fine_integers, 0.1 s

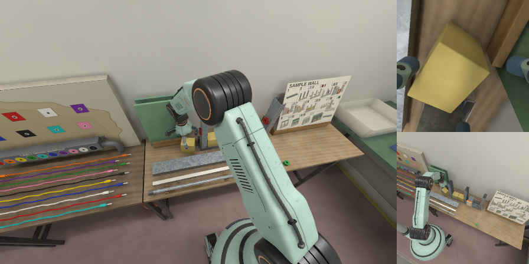R 550 156 101, 5 -12 -99, 97 -22 7, 101, tips 0 -58 147, 51 29 147, -50 29 147. Base. Head -12 50. Camera 45 194 759, 63 -13 -77, -21 -98 0
55026,15561,10068,23578,18798,-614,10065,0,-5841,14659,5062,2891,14667,-5028,2947,14650,0,0,0,-2084,8742

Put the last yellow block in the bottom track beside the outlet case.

55027,15562,9468,23583,18788,-592,10118,0,-5888,14636,5095,2903,14665,-5055,2967,14648,-9,-3,0,-2078,8742
